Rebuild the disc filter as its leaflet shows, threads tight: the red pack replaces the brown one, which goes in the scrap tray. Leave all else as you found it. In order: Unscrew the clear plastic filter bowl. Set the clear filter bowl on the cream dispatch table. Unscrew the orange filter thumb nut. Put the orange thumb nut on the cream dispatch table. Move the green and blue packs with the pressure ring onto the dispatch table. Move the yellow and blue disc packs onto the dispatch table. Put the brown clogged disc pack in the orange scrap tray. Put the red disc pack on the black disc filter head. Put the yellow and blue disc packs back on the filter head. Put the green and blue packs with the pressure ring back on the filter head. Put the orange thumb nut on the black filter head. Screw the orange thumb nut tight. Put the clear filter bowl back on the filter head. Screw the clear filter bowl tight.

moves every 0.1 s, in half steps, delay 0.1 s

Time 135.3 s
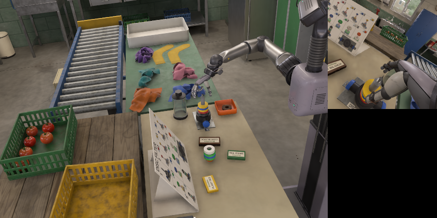C535 R533733616503593463400500491072t513497605i520582605m506581605r492534555e623689665

R498472411498500499500
R499490383497500500500
R497508367
R498522359497500500500
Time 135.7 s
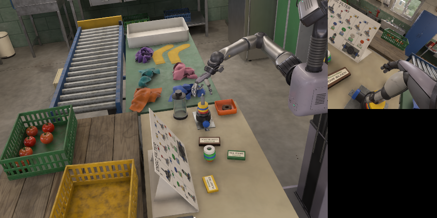C535 R532726604503593462400500491072t513497605i520582605m506581605r492534555e618682662

R499534361496500499500
R500542364
R500548366
R500550366496498499500
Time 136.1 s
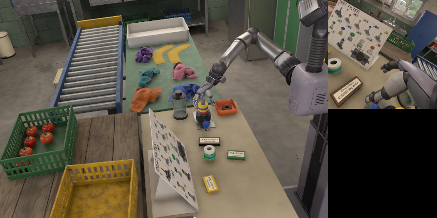C535 R532731582503592461400500491072t513497605i520582605m506581605r492534555e605671653

R500550366e412502418
R499550368
R497550369496500502500
R499550371
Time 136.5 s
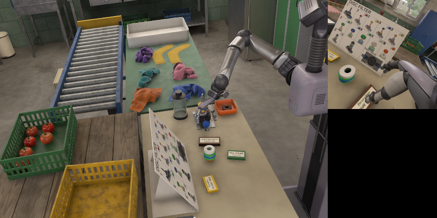C535 R532739561504592460401501490072t513497605i520582605m506581605r492534555e591669639

R500546379
R500540395497500500500
R500528420
R501518444
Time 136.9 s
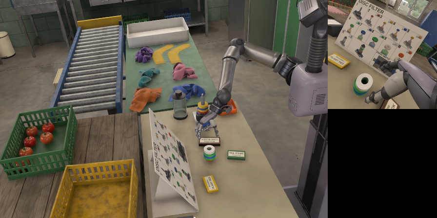C535 R532747542504591459401500490072t513497605i520582605m506581605r492534555e580674624

R502510468
hold
hold
hold
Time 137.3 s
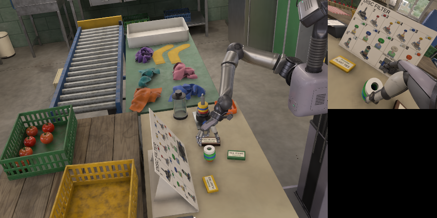C535 R532750535504591458401500490072t513497605i520582605m506581605r492534555e577676618

hold
R501506498e498514506
R501516498e495520503
R501534498
R503552500
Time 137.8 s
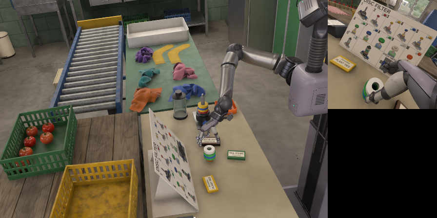C535 R532751534504591458400500490072t513497605i520582605m506581605r492534555e577677619

R504568498
R503574497
R501570498
R503562497t500503500i500496500m500496500
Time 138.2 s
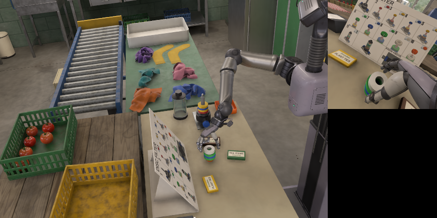C535 R532760534504591458400500490072t513497605i520582605m506581605r492534555e575684617

R501546498500502500500t500511500i500488500m500488500
R504530498t500511500i500488500m500488500
R503516500t500510500i500489500m500489500
Rt500508500i500495500m500495500
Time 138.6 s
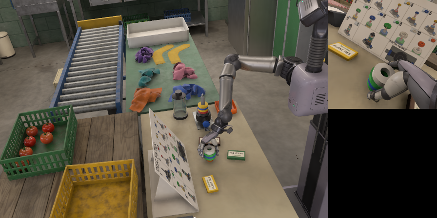C535 R532769534504591458400500491054t513505605i520572605m506572605r492534555e574690616

Rt500504500i499498500m500497499
R501502498500500500500t500518498i499492499m499492498r500500498
Rt501531494i498486498m499485496
Rt502534492i498484497m499484496r500500497
Rt502535491i498482497m500481495
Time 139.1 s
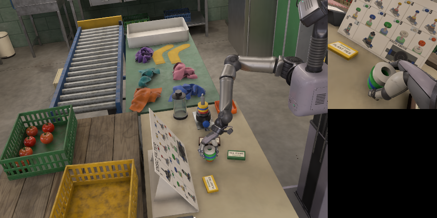C535 R532769534504591458400500491048t513508605i520568605m505569605r492534554e574691616

Rt502534491r500500498
Rt501532492i499483497m500482496r500500498
Rt501529494i499485498m500484497r500500498
Rt500524496i499487499m500487498r500500498
